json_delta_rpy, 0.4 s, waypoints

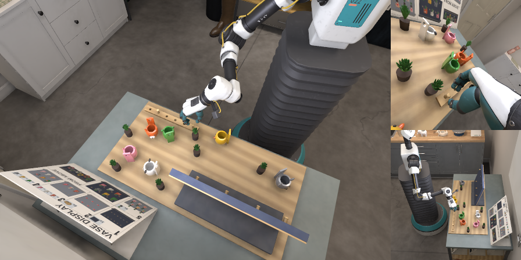R 335 -495 73, 0 1 -100, 25 -97 -1, 26, tips 15 26 125, 23 67 125, 6 67 126, -10 40 66, -22 39 59. Base. Camera 856 -375 914, -49 -10 -86, -19 98 -1

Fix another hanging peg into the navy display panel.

{"arm": {"position": {"x": 0.1, "y": 3.1, "z": -17.1}, "rotation": {"roll": -0.1, "pitch": 0.0, "yaw": 0.6}, "grip": 0.13, "thumb": {"thumb_x": 0.0, "thumb_y": 7.0, "thumb_z": 0.0}, "index": {"index_x": 0.0, "index_y": -5.0, "index_z": 0.0}, "middle": {"middle_x": 0.0, "middle_y": -6.1, "middle_z": 0.0}, "ring": {"ring_x": -0.1, "ring_y": 0.1, "ring_z": -0.8}, "little": {"little_x": 0.8, "little_y": 0.1, "little_z": -0.4}}, "base": {"forward": 0.0, "left": -0.1, "turn_left": 0.0}}
